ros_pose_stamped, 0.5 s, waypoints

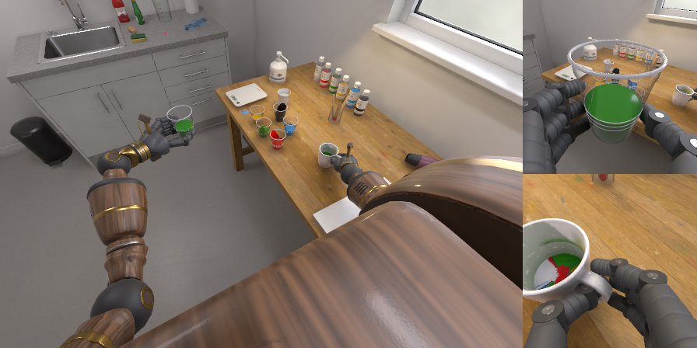R 548 -669 72, 62 -53 -58, -59 -80 10, 0, tips 0 -10 144, 23 -9 141, 0 7 148, -23 2 146. L 740 -73 348, 49 -85 -21, -87 -50 0, 52, tips 0 38 145, 23 -34 146, 0 -31 147, -23 -27 147. Camera 117 -35 852, 54 -28 -79, -47 -89 0
right_pose: {position: {x: 0.5478, y: -0.6686, z: 0.0721}, orientation: {x: 0.851, y: -0.253, z: 0.422, w: 0.185}}
right_gripper: {position: 0.0000}
right_thumb: {thumb_x: 0.0000, thumb_y: -0.0105, thumb_z: 0.1439}
right_index: {index_x: 0.0230, index_y: -0.0093, index_z: 0.1407}
right_middle: {middle_x: 0.0000, middle_y: 0.0067, middle_z: 0.1478}
right_ring: {ring_x: -0.0230, ring_y: 0.0021, ring_z: 0.1458}
left_pose: {position: {x: 0.7398, y: -0.0727, z: 0.3484}, orientation: {x: 0.673, y: -0.389, z: 0.545, w: 0.315}}
left_gripper: {position: 0.0516}
left_thumb: {thumb_x: 0.0000, thumb_y: 0.0385, thumb_z: 0.1449}
left_index: {index_x: 0.0230, index_y: -0.0341, index_z: 0.1464}
left_middle: {middle_x: 0.0000, middle_y: -0.0308, middle_z: 0.1468}
left_ring: {ring_x: -0.0230, ring_y: -0.0269, ring_z: 0.1466}

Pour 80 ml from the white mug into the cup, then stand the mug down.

right_pose: {position: {x: 0.5338, y: -0.6531, z: 0.0703}, orientation: {x: 0.845, y: -0.256, z: 0.449, w: 0.136}}
right_gripper: {position: 0.0255}
right_thumb: {thumb_x: 0.0000, thumb_y: -0.0225, thumb_z: 0.1448}
right_index: {index_x: 0.0230, index_y: 0.0171, index_z: 0.1462}
right_middle: {middle_x: 0.0000, middle_y: 0.0187, middle_z: 0.1468}
right_ring: {ring_x: -0.0230, ring_y: 0.0180, ring_z: 0.1466}
left_pose: {position: {x: 0.7400, y: -0.0731, z: 0.3483}, orientation: {x: 0.673, y: -0.389, z: 0.545, w: 0.315}}
left_gripper: {position: 0.0371}
left_thumb: {thumb_x: 0.0000, thumb_y: 0.0330, thumb_z: 0.1441}
left_index: {index_x: 0.0230, index_y: -0.0316, index_z: 0.1463}
left_middle: {middle_x: 0.0000, middle_y: -0.0271, middle_z: 0.1463}
left_ring: {ring_x: -0.0230, ring_y: -0.0250, ring_z: 0.1458}
